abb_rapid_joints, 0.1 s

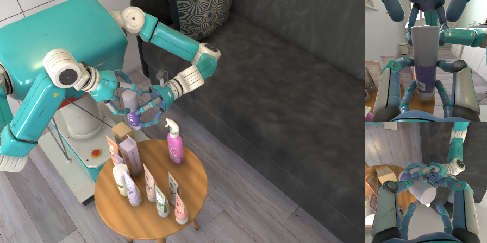R joints 110 37 -30 93 96 -95 40, 519 5 807, 5 62 -78, 74 50 45, 67, tips 0 -40 123, 40 0 123, 0 40 123, -40 0 123. L joints 71 49 -28 110 -59 42 -90, 519 19 728, -2 -100 -4, -71 -1 71, 55, tips 0 33 123, 35 0 123, 0 -35 123, -34 0 123. Torso joints 32. Camera 1149 -285 1447, -53 40 -75, 64 76 -5
T_ROB_R: MoveAbsJ [110.0,37.4,-29.6,93.3,95.6,-95.0,40.5], vmax, fine, tool0;
T_ROB_R: g_MoveTo 66.5;
T_ROB_R: Set_thumb [0.0,-39.8,123.4];
T_ROB_R: Set_index [40.1,0.0,123.2];
T_ROB_R: Set_middle [0.0,40.2,123.2];
T_ROB_R: Set_ring [-40.2,0.0,123.2];
T_ROB_L: MoveAbsJ [70.9,48.8,-28.1,109.7,-58.7,42.1,-89.7], vmax, fine, tool0;
T_ROB_L: g_MoveTo 54.8;
T_ROB_L: Set_thumb [0.0,33.4,122.8];
T_ROB_L: Set_index [35.3,0.0,122.9];
T_ROB_L: Set_middle [0.0,-34.9,122.9];
T_ROB_L: Set_ring [-33.9,0.0,123.0];
Set_torso [32.4];

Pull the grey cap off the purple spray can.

T_ROB_R: MoveAbsJ [108.3,37.0,-30.3,94.4,94.4,-93.8,40.4], vmax, fine, tool0;
T_ROB_R: g_MoveTo 57.9;
T_ROB_R: Set_thumb [0.0,-34.8,123.4];
T_ROB_R: Set_index [35.1,0.0,123.3];
T_ROB_R: Set_middle [0.0,35.1,123.3];
T_ROB_R: Set_ring [-35.1,0.0,123.2];
T_ROB_L: g_MoveTo 39.9;
T_ROB_L: Set_thumb [0.0,21.2,119.3];
T_ROB_L: Set_index [16.4,0.0,117.5];
T_ROB_L: Set_middle [0.0,-15.9,117.5];
T_ROB_L: Set_ring [-16.2,0.0,117.7];
